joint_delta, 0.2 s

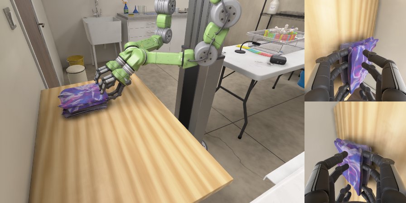R joints -28 -21 12 101 137 55 24, 501 -76 77, 79 2 -62, -62 -1 -79, 35, tips 18 -25 147, 18 25 147, -18 25 147, -18 -25 146. L joints -36 -28 31 86 -22 -59 -113, 499 44 77, 78 2 -62, 62 1 78, 35, tips 19 25 146, 18 -25 147, -18 -25 147, -18 25 146. Torso joints 802. Base. Camera 601 787 518, -36 -74 -57, -90 43 1

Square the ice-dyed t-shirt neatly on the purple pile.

R496487511515509538473504t500498500i500502500m500502500r500498500 L495487515511535467492503t500501500i500499500m500498500r500502500 B500500500
